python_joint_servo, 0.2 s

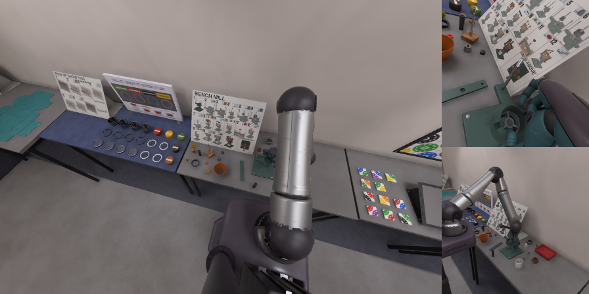R joints -9 62 -33 112 -78 -64 38, 454 1 923, -10 14 -98, 69 72 3, 28, tips 15 18 107, 16 77 108, 6 45 65, -9 42 57, -22 41 52. Torso joints 846. Base. Camera 8 172 1716, 50 14 -85, 26 -97 0
arm.servo_j([-0.161, 1.084, -0.569, 1.956, -1.356, -1.121, 0.671])
arm.gripper.move(0.028)
arm.move_thumb(0.015, 0.018, 0.107)
arm.move_index(0.016, 0.077, 0.108)
arm.move_middle(0.006, 0.045, 0.065)
arm.move_ring(-0.009, 0.042, 0.057)
arm.move_little(-0.022, 0.041, 0.052)
torso.move(0.846)
base.move(0.000, 0.000, 0.000)

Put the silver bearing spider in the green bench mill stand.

arm.servo_j([-0.165, 1.058, -0.580, 1.967, -1.374, -1.124, 0.685])
arm.gripper.move(0.031)
arm.move_thumb(0.016, 0.015, 0.107)
arm.move_index(0.016, 0.078, 0.108)
arm.move_little(-0.021, 0.040, 0.052)
